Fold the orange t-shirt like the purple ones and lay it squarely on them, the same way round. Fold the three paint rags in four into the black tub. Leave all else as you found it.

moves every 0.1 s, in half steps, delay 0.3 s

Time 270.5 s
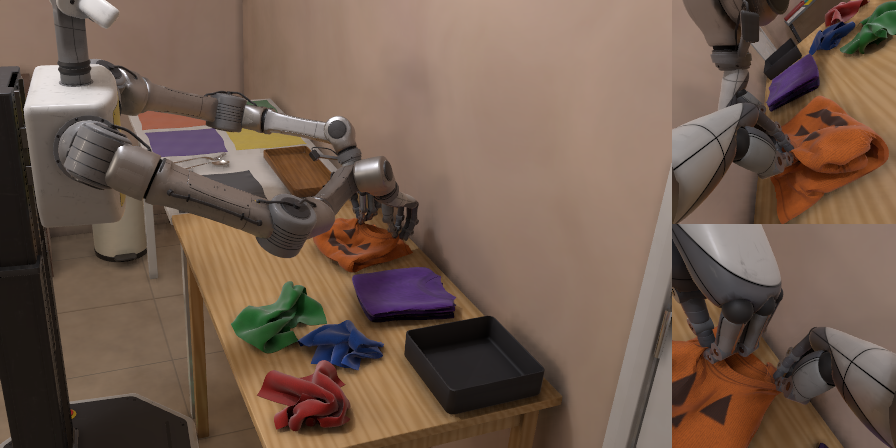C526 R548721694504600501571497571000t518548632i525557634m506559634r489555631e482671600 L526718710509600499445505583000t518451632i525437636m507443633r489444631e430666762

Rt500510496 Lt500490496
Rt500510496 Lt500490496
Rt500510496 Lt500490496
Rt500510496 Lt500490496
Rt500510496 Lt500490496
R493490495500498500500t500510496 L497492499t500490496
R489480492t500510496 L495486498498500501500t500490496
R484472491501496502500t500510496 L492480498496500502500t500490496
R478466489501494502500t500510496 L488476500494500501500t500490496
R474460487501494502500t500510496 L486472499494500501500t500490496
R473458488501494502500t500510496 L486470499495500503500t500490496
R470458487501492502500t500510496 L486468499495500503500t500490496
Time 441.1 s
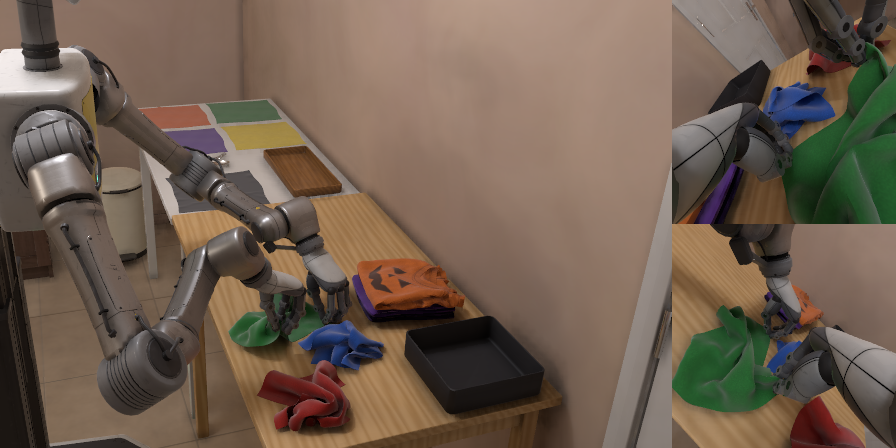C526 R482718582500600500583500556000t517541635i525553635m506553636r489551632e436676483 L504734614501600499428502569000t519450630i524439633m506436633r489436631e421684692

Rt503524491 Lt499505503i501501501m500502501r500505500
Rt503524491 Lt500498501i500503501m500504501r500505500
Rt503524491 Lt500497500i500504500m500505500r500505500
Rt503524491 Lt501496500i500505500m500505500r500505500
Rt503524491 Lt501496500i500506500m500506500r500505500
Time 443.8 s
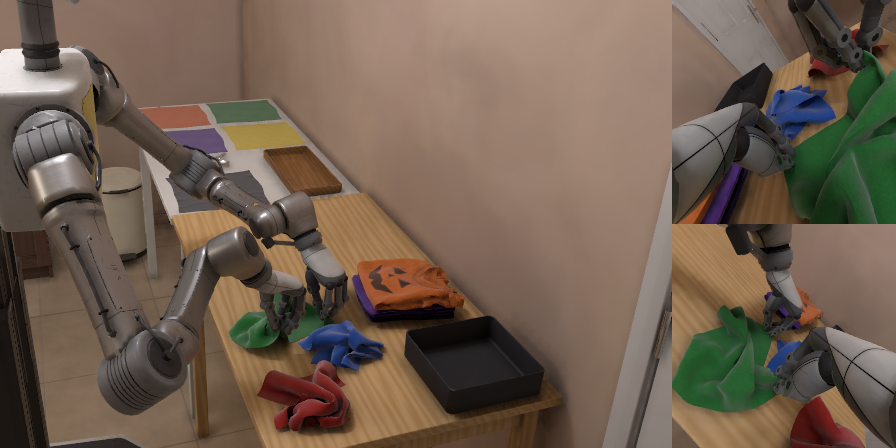C526 R482718582500600500583500556000t517541635i525553635m506553636r489551632e436676483 L503731615503600498428503569000t517457635i525443635m507442636r489442631e420684693

Rt503524491 L495504503t499509500i500490500m500491500r500491500
Rt503524491 L496508502t498510500i500489500m500490500r500490500
Rt503524491 L498512501t498511500i500489500m500490500r500489500
Rt503524491 L498512501t499507500m500493500
Rt503524491
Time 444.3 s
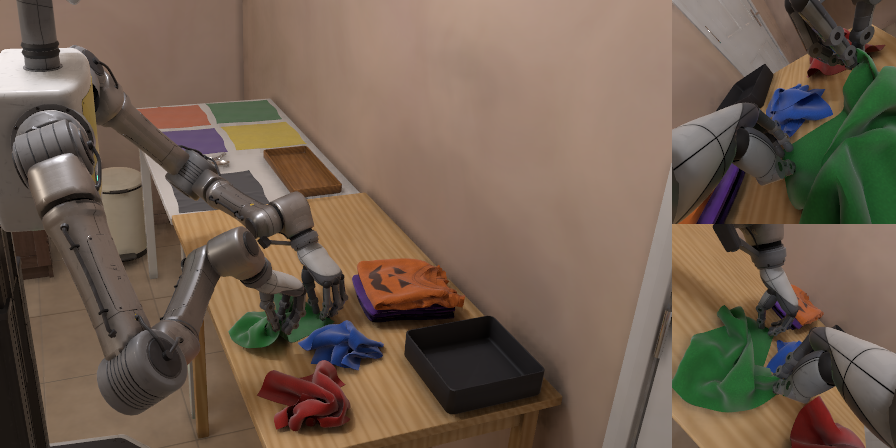C526 R482718582500600500583500556000t517541635i525553635m506553636r489551632e436676483 L502732616504600496428505569016t516465634i525433635m507433635r489433631e417685695

Rt503524491 L496506502t499504500
Rt503524491 Lt499505500
Rt503524491 Lt499505501
Rt503524491 Lt500502501i500501500m500501500r500502500
Rt503524491 L498504501i499500500r500504500
Rt503524491 Lt500495499i499503499m500502499r500506500
Rt503524491 L500506500t500500501i500502500m500502500r500502500
Rt503524491 L501506497497500499500t499500500i500499500m500501500r500501500
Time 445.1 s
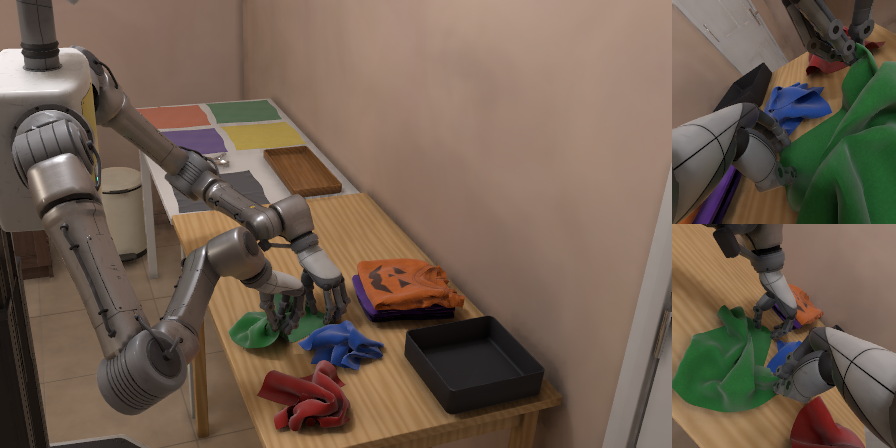C526 R482718582500600500583500556000t517541635i525553635m506553636r489551632e436676483 L502734616504600497428505569031t515472634i525424635m507425635r489424631e417686695

Rt503524491 Lt500494499i500502500m500502500r500501500
Rt503524491 L502506499499500498500t500498500i500501500m500502500r500502500
Rt503524491 L502506499498500496500t500497501i500503501m500504501
Rt503524491 L501504497t500499501i500503501m500504501r500503500
Rt503524491 Lt500497500i500504500m500504500
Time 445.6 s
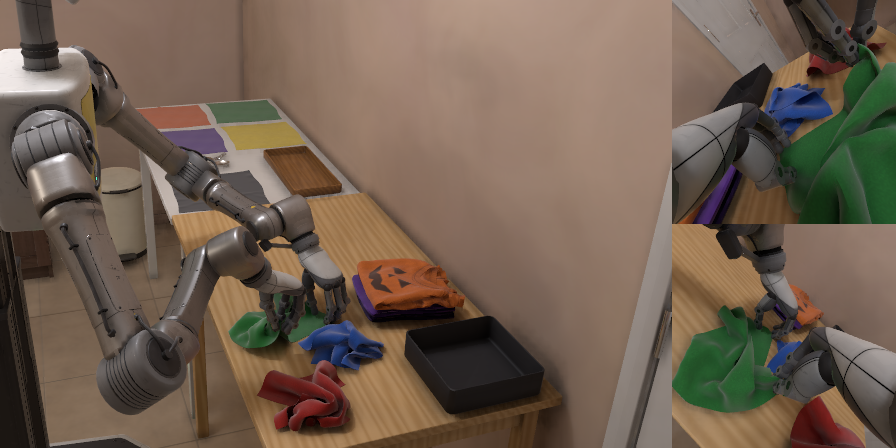C526 R482718582500600500583500556000t517541635i525553635m506553636r489551632e436676483 L502734615504600496428505569028t515471634i524426635m507427635r489429631e418686694

Rt503524491 L502506499496500497500t501495500i500506500m500504500r500503500
Rt503524491 L502506499
Rt503524491 L499506498t500496499i500502499m500502499r500503500
Rt503524491 L499506498498500496500t501489497i500506498m500505498r500506500
Rt503524491 L501506497t502482494i499510496m500507497r500506500
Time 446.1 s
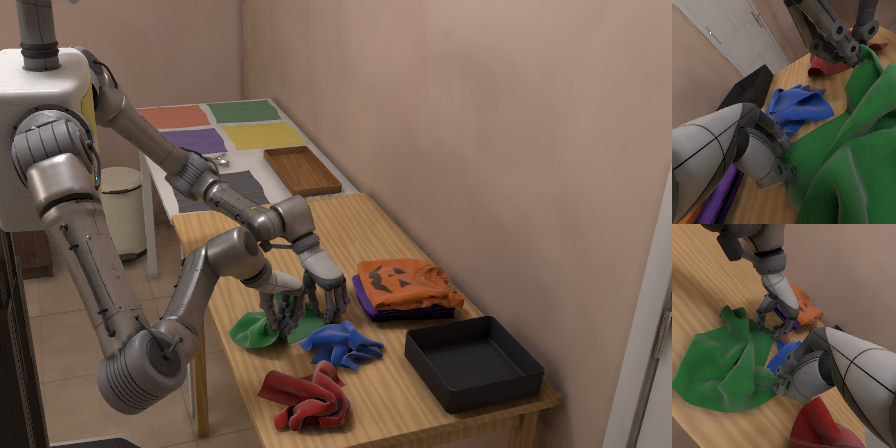C526 R482718582500600500583500556000t517541635i525553635m506553636r489551632e436676483 L503733615505600495428507569019t516468634i524432636m507433636r489433631e418686694

Rt503524491 L501504497496500497500t501484495i499509497
Rt503524491 L499500498495500496500t500491496
Rt503524491 L500500500t499494498m500502500r500501500
Rt503524491 L500500500t499495498i499505499r500501500
Rt503524491 Lt499495499m500502500r500502500
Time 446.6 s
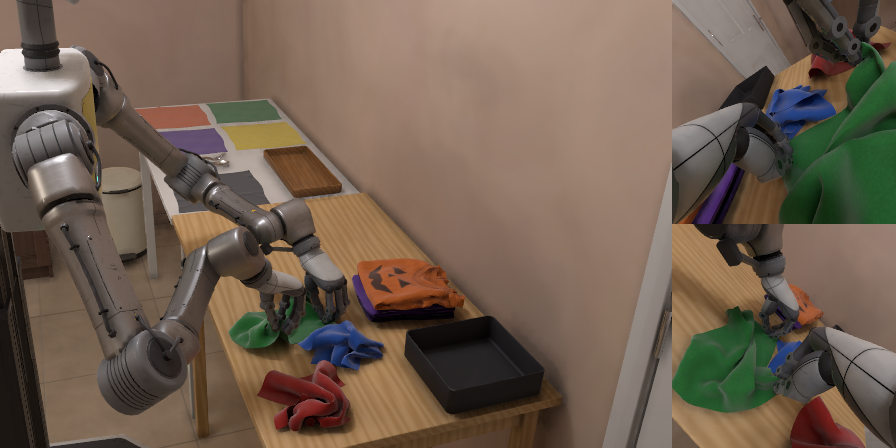C526 R482718582500600500583500556000t517541635i525553635m506553636r489551632e436676483 L504734614507600493429510569000t519452630i524441633m507441633r489440631e417687693

Rt503524491 Lt499494498i499506498m500502500r500502500
Rt503524491 Lt498509504i501497502m500499502r500503500
Rt503524491 Lt499506504i501500502m500501502r500505500
Rt503524491 Li501501501m500502501r500505500
Rt503524491 Lt499502502i500504500m500504500r500505500
Rt503524491 Lt500501502i500505500m500504500
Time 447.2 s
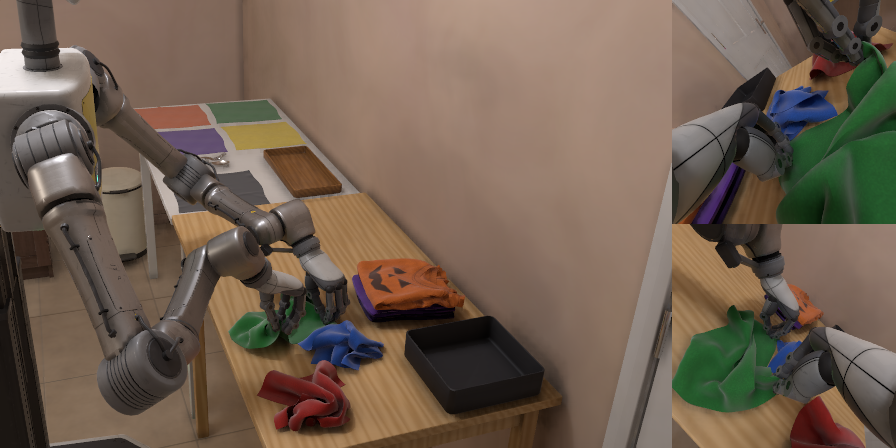C526 R482718582500600500583500556000t517541635i525553635m506553636r489551632e436676483 L504734614509599492429512569000t518452631i524440634m507443634r489443631e416687693

Rt503524491 Lt500500502i500506500m500505501
Rt503524491 Lt500499501i500507499m500504500
Rt503524491 Lt500498500i499505498m500502499
Rt503524491 Lt501491497i498509497m499504498
Rt503524491 Lt502484494i496513495m499506497
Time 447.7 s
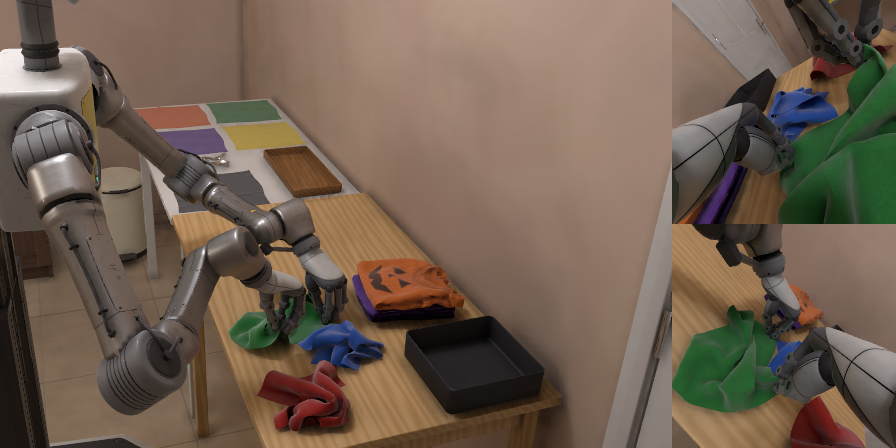C526 R482718582500600500583500556000t517541635i525553635m506553636r489551632e436676483 L504734613509599492429512569000t518453634i526442637m507446636r489449632e417687693

Rt503524491 Lt502480491i496515494m499507496
Rt503524491 Lt502480491i496515494
Rt503524491 Lt502481492
Rt503524491 Lt502482492
Rt503524491 Lt501488495i497510496m500502498r500497500
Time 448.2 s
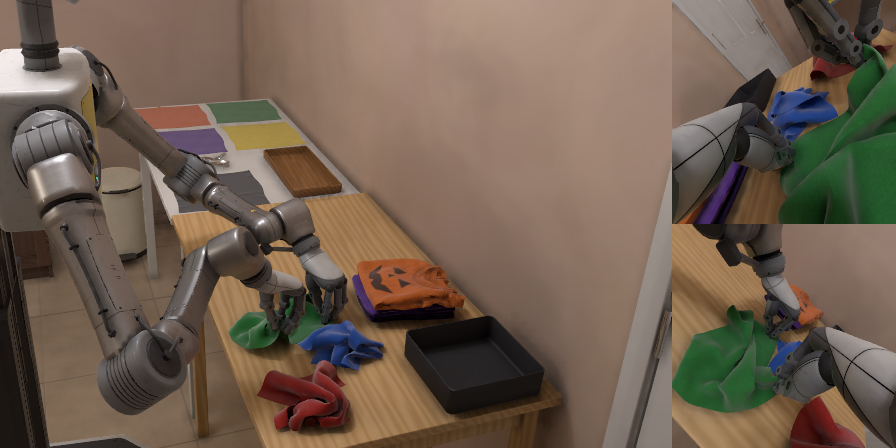C526 R482718582500600500583500556000t517541635i525553635m506553636r489551632e436676483 L504734613509599492429512569000t518451634i526444636m506448635r489449632e417687693

Rt503524491 L496504502t500496499i498506498m500499500
Rt503524491 L495504503t499506500i499498499m501493500r500493500
Rt503524491 L494504506501500502500t499504501i499502499m501497501r500497500
Rt503524491 L492504507502500504500t499508500i499499498m501494500r500495500
Rt503524491 L492502507505500504500t499508501i499500498m500497500r500498500
Rt503524491 L492502507t498512501i499496498m500494500r500495500
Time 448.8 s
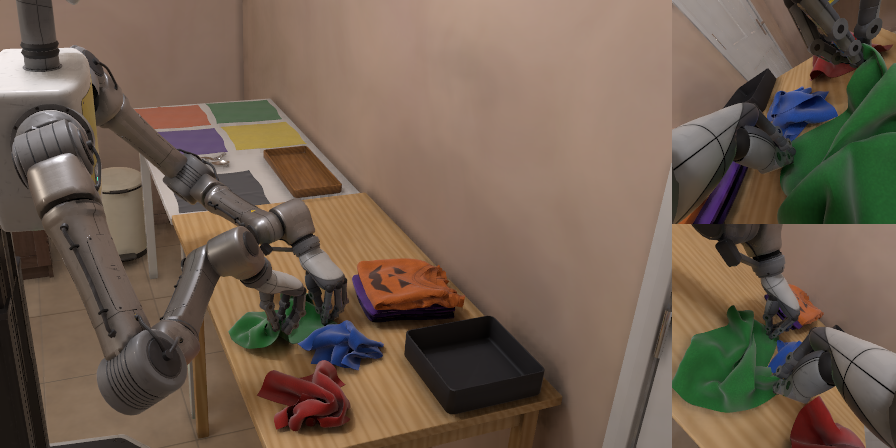C526 R482718582500600500583500556000t517541635i525553635m506553636r489551632e436676483 L504734614509599492429512569000t518451634i526442637m506446635r489445631e416687693

Rt503524491 L494502506504500503500i500497500m500497501r500497500
Rt503524491 L493502508t498513501i500495501m500495500r500495500
Rt503524491 L493504508501500502500t498512501r500496500
Rt503524491 L493504508501500502500t497515501i500494500m500494500r500494500
Rt503524491 L492504507i500497500m500497500r500496500
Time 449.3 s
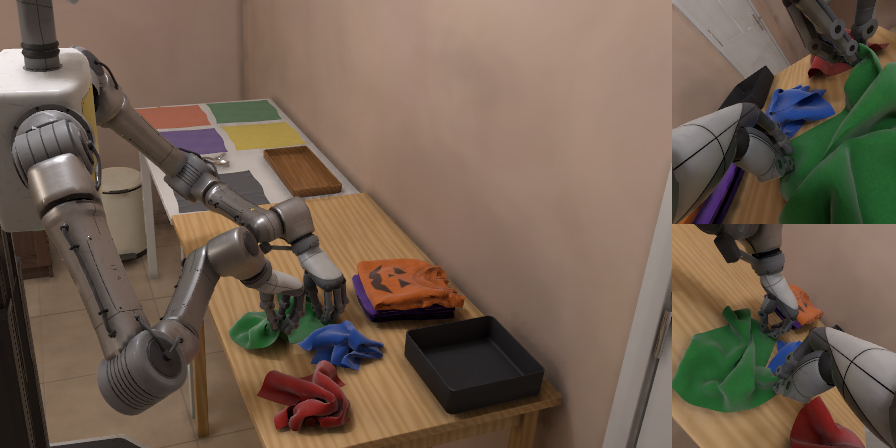C526 R482718582500600500583500556000t517541635i525553635m506553636r489551632e436676483 L503734615506600495429508569003t517459633i525439634m507439635r489439631e417687694

Rt503524491 L492504507501500502500t498514501i500494500m500495500r500494500
Rt503524491 L493504508504500503500t497516501i500493500m500493500r500493500
Rt503524491 L497504506505500504500
Rt503524491 L497506504505500504500t498511501
Rt503524491 L497506504504500503500
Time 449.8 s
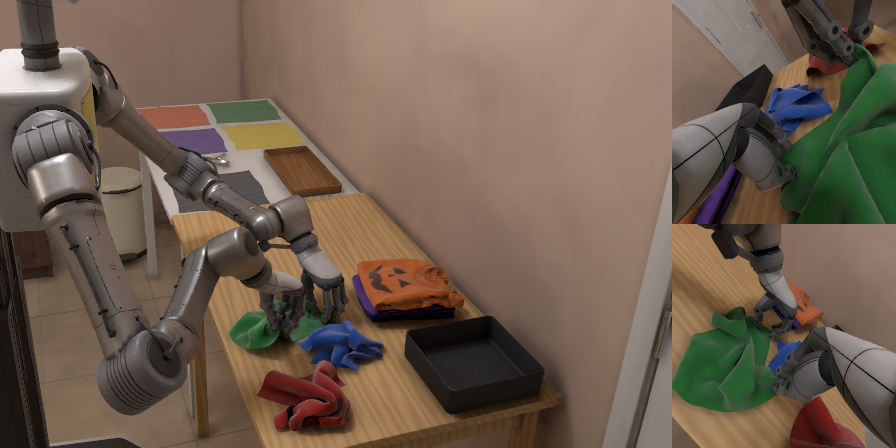C526 R482718582500600500583500556000t517541635i525553635m506553636r489551632e436676483 L502734616505600495428507570022t515470633i525432635m507432635r489431631e417686695

Rt503524491 Lt499504501
Rt503524491 L497504504t499503501
Rt503524491 Lt500501501
Rt503524491 Lm500501500r500501500
Rt503524491 L497506504501500502500t501495500i500501500
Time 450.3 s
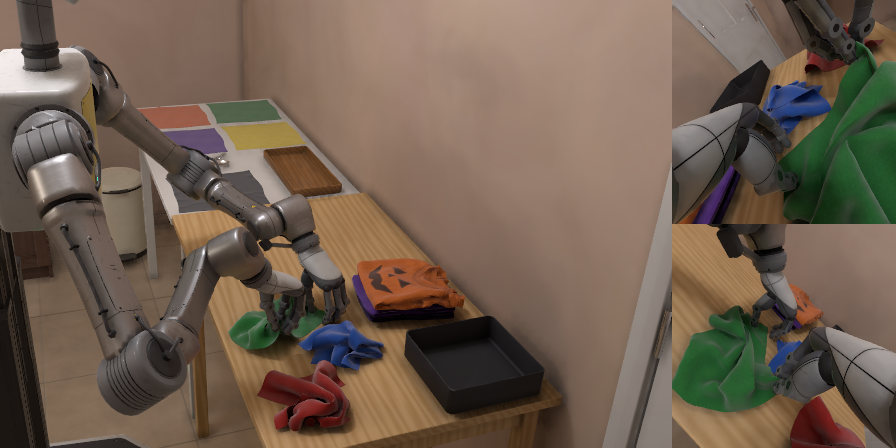C526 R482718582500600500583500556000t517541635i525553635m506553636r489551632e436676483 L502734616502600499428502570037t514480634i525426635m507426635r489426631e419685694

Rt503524491 L498506501502500504500t501493500i500503500m500502500r500502500
Rt503524491 L498504501m500502500r500502500
Rt503524491 Lt501492499
Rt503524491 Lr500503500
Rt503524491 Lt501488497i500504499m500503499r500506500
Rt503524491 Lt501483496i499508498m500505499
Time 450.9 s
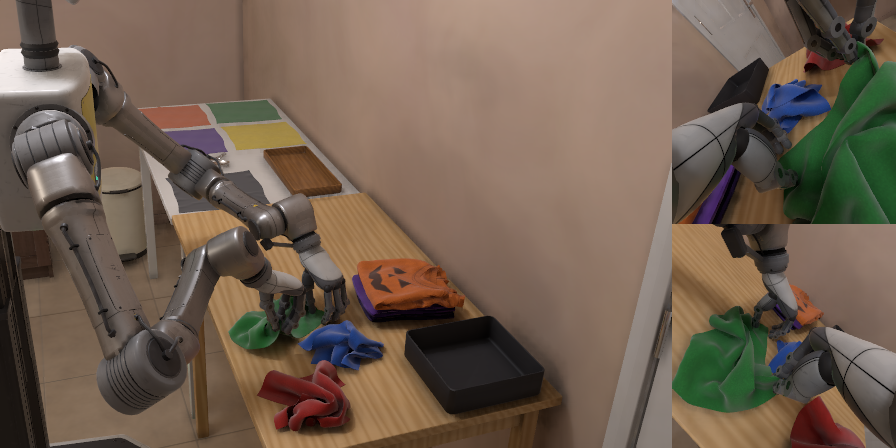C526 R482718582500600500583500556000t517541635i525553635m506553636r489551632e436676483 L501734616500600500428500570032t514476635i525429635m507428635r489428631e420684694

Rt503524491 Lt501482495i499509497m500505498
Rt503524491 L500500500t500487496i499507498m500504499r500502500
Rt503524491 Lt499494498i500504499m500504499r500502500
Rt503524491 Lt498499500i500501500m500502500r500502500
Rt503524491 Lt499498500i500502500m500502500r500503500
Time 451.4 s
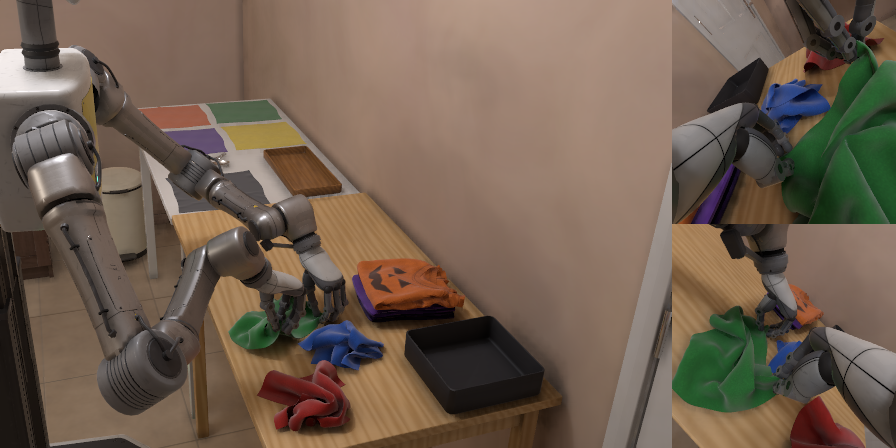C526 R482718582500600500583500556000t517541635i525553635m506553636r489551632e436676483 L502734616500600500428500570007t517458631i524437633m507433634r489434631e420685694

Rt503524491 Lt499499500
Rt503524491 Lt499497500i500504500m500502500r500502500
Rt503524491 Lt499497500r500502500
Rt503524491 L498500501t499495499i499505499m500503500r500502500
Rt503524491 L500500500t499494498i499506498m500503500r500503500
Rt503524491 Lt500493498m500503500
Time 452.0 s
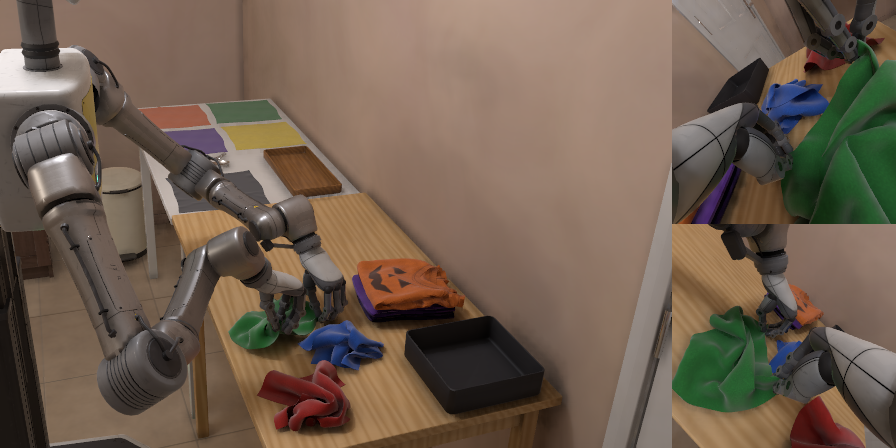C526 R482718582500600500583500556000t517541635i525553635m506553636r489551632e436676483 L502734616500600500428500570000t518454631i524439633m507438633r489438631e420685694

Rt503524491 Lt500492497i499507498
Rt503524491 Lt500492497i499508498m500503499r500501500
Rt503524491 Lt500491497r500501500
Rt503524491 L500502500t500490496i499509497r500502500
Rt503524491 Lt500490496m499503499
Rt503524491 Lt500490496
Rt503524491 Lt500490496
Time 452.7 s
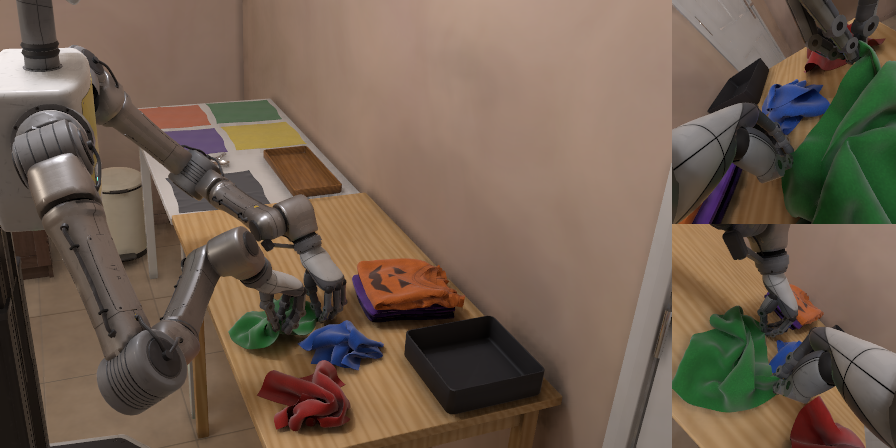C526 R482718582500600500583500556000t517541635i525553635m506553636r489551632e436676483 L502734616500600500428500570000t518454631i524440634m507441634r489442631e420684693

Rt503524491 Lt500490496m500503499
Rt503524491 L496502502t500490496
Rt503524491 Lt500490496
Rt503524491 Lt500490496
Rt503524491 Lt500490496
Rt503524491 Lt500490496
Rt503524491 Lt500490496
Rt503524491 Lt500490496
Rt503524491 Lt500490496
Rt503524491 L496498502t500490496
Rt503524491 L496496502t500490496
Rt503524491 L496492502t500489496r500501500
Rt503524491 L495486503t500489496i498509497
Rt503524491 L495484503t500489496m500503499
Rt503524491 L496482505499498498500t500489496i499510497
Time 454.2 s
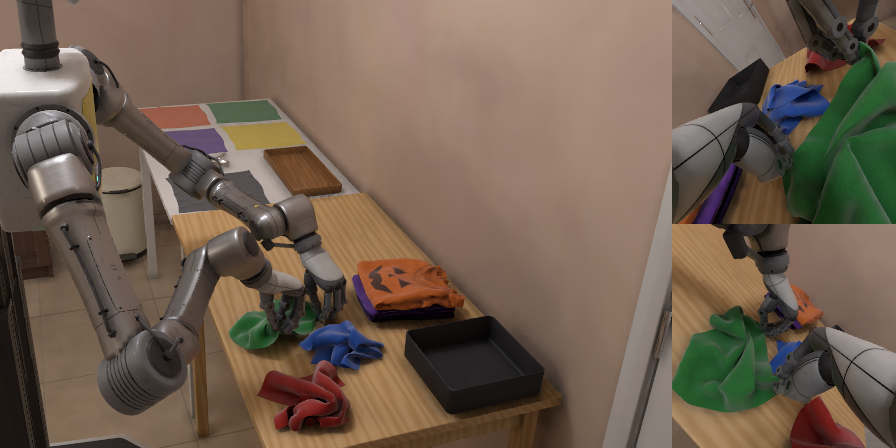C526 R482718582500600500583500556000t517541635i525553635m506553636r489551632e436676483 L502734616500600500428500570000t518454631i525440634m506442634r489444631e420684693

Rt503524491 L495478507500496500500t500489496m500504499
Rt503524491 L491472509500492500500t500488495r500501500
Rt503524491 L489468508500488500500t501488495i498510496
Rt503524491 L489468508500486500500t501488495m500504498
Rt503524491 L490472507500486500500t501488495
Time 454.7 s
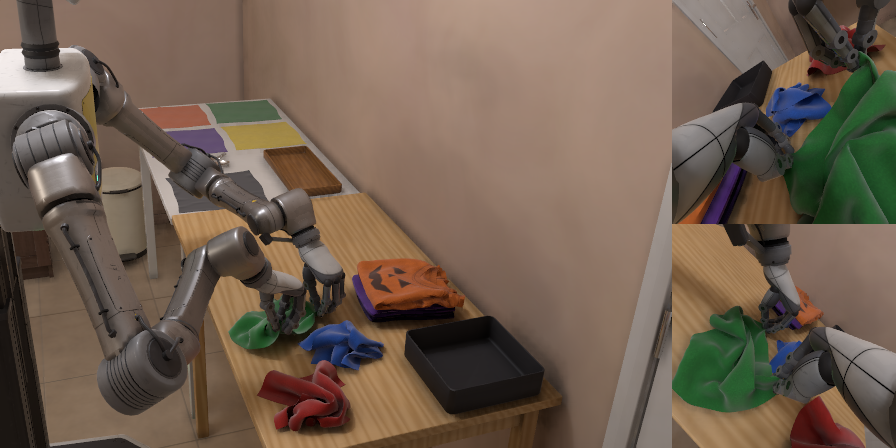C526 R482718582500600500583500556000t517541635i525553635m506553636r489551632e436676483 L501730617500600500427500569000t518454632i525440635m506442634r489444631e420684695

Rt503524491 L492478507501488502500t501488495i498510496
Rt503524491 L493486504t501488495
Rt503524491 L497494504500498500500t501488495
Rt503524491 Lt501488495
Rt503524491 Lt501488495
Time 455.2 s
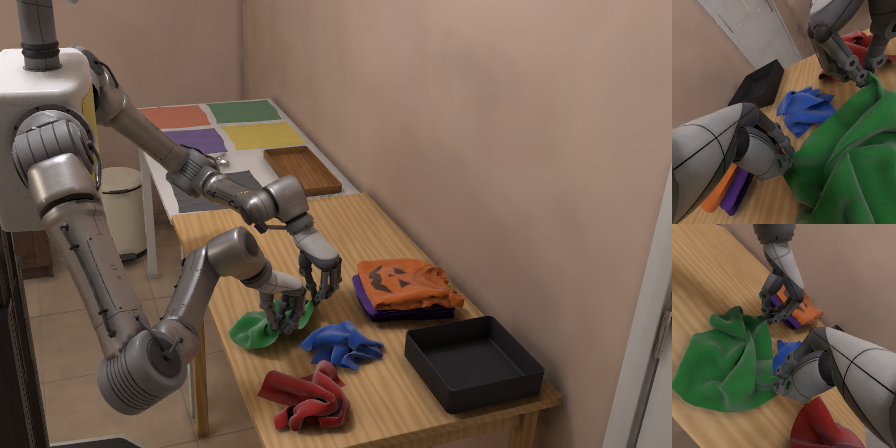C526 R482718582500600500583500556000t517541635i525553635m506553636r489551632e436676483 L499722619500600500420500559000t518454632i525441635m507443634r489445631e418685696

Rt503524491 Lt501488495
Rt503524491 Lt501488495
R497494504t503524491 L494494506500498500500t501488495
R498488508t503524491 L491488509500496500500t501488495
R500482512502502499500t503524491 L490482515500494500500t501488495
R498480513t503524491 L488480520500490500500t501488495
R499476514t503524491 L486476521500490500500t501488495e493496517
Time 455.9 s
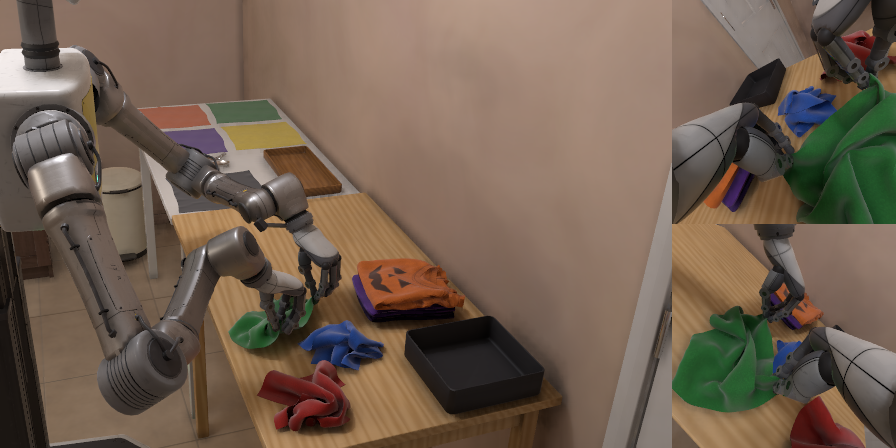C526 R482718582500600500583500556000t517541635i525553635m506553636r489551632e436676483 L499722619500600500419500558000t518454632i525441635m507443634r489445631e417685696

R501474518t503524491 L486474524500490500500t501488495
R500472521500502500500t503524491 L484470525500488500500t501488495
R499470519t503524491 L483468527501486502500t501488495
R502466520501502497500t503524491 L484466529500486500500t501488495
R503466521501502497500t503524491 L484464529502486499500t501488495
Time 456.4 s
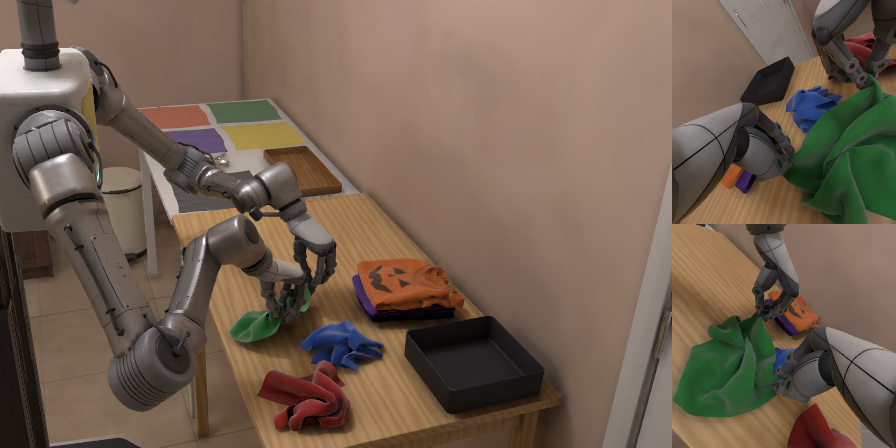C526 R482713585501600501583499555000t517541635i525553635m506553636r489551632e440676486 L496716624500600500414501551000t518454632i525441635m507443634r489445631e415685700

R501464522t503524491 L485464531503486501500t501488495
R503464521500502500500t503524491 L485464531501486502500t501488495
R503464521499504498500t503524491e532492526 L487464530500488500500t501488495
R503466521t503524491 L487464530500488500500t501488495
R503466521502502499500t503524491 L488464529500488500500t501488495
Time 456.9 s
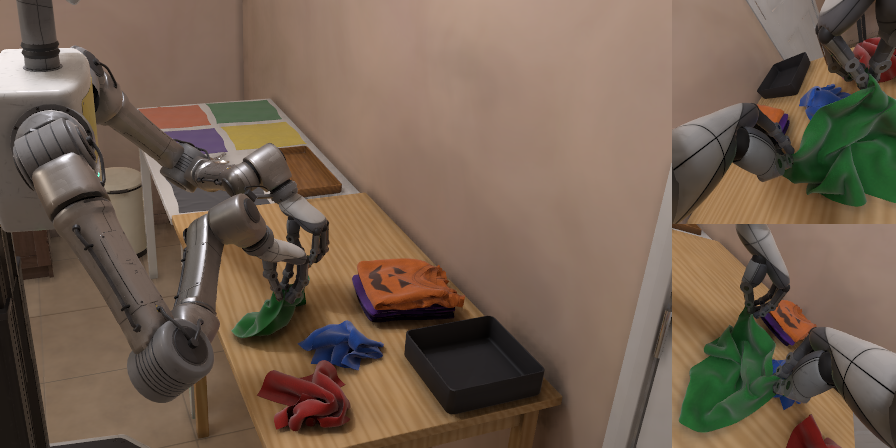C526 R483704591502600501584498554000t517541635i525553635m506553636r489551632e446676492 L492707632500600500408500539000t518454632i525441635m507443634r489445631e412684704

R504466520502502499500t503524491 L490464528500488500500t501488495
R506466519501502497500t503524491 L492462527500488500500t501488495
R507464521501502497500t503524491 L495462528500488500500t501488495
R510462522501502497500t503524491 L496460530502488499500t501488495
R512458523503504496500t503524491 L494456531501488497500t501488495
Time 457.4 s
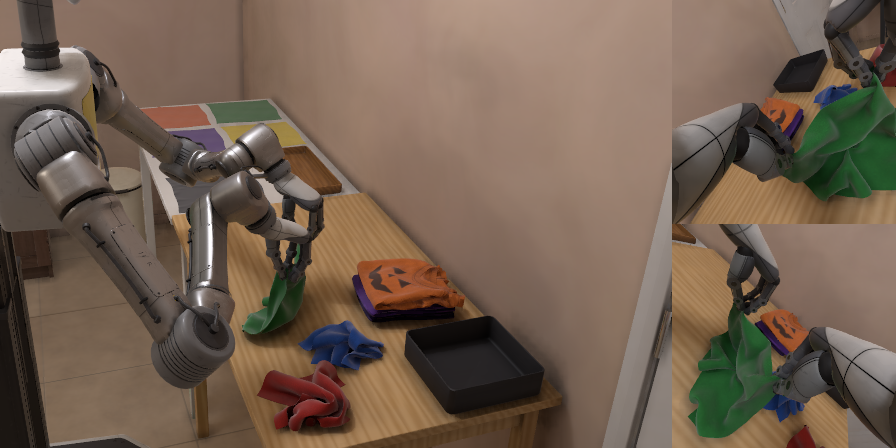C526 R484695596503600502586497552000t517541635i525553635m506553636r489551632e453675499 L489697640501600500404501528000t518454632i525441635m507443634r489445631e411682708

R515456524503504496500t503524491 L494452531500488496500t501488495
R516456525503504496500t503524491 L494452531500486496500t501488495
R519454526502504495500t503524491 L496452534502486495500t501488495
R521454525502504495500t503524491 L495452532501488493500t501488495
R521456525t503524491 L494452531501488493500t501488495
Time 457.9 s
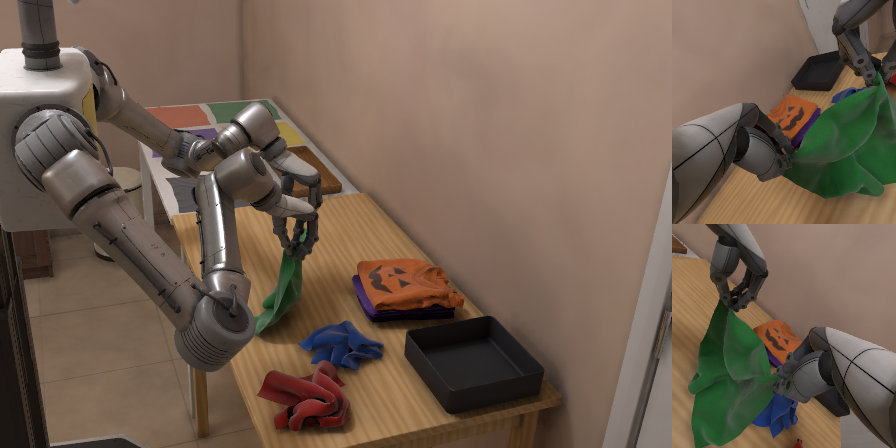C526 R488685603505600503587494549000t517541635i525553635m506553636r489551632e461672508 L488686648503600499402503517000t518454632i525441635m507443634r489445631e411679712

R520458523503502496500t503524491 L493454529499488494500t501488495
R518462520502504495500t503524491e526476527 L495458528500490496500t501488495
R517464518502504495500t503524491 L497462524502490495500t501488495
R516466516503502496500t503524491 L497466520502490495500t501488495
R513472516503502496500t503524491 L496470518500492496500t501488495
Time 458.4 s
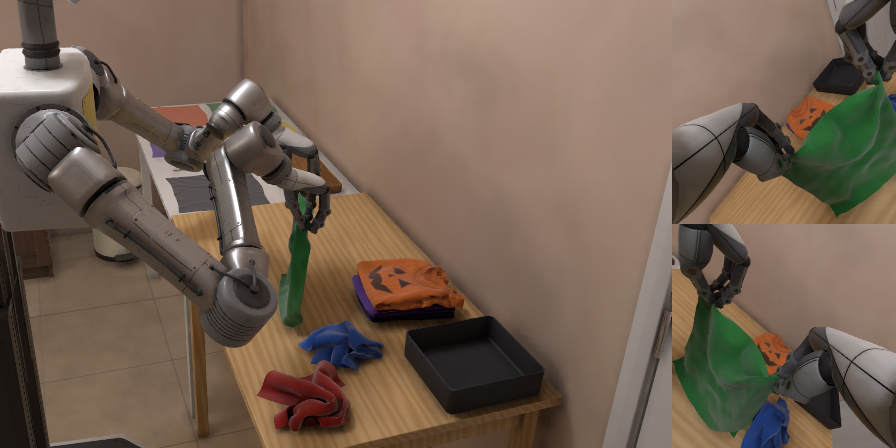C526 R494673610509599505588490546000t517541635i525553635m506553636r489551632e469667517 L488674657509600500401509505000t518454632i525441635m507443634r489445631e412676715

R508478511t503524491 L496476514500494496500t501488495e501486511
R507484508501502497500t503524491 L498482508t501488495
R502490504t503524491 L497490504t501488495
Rt503524491 Lt501488495
Rt503524491 Lt501488495
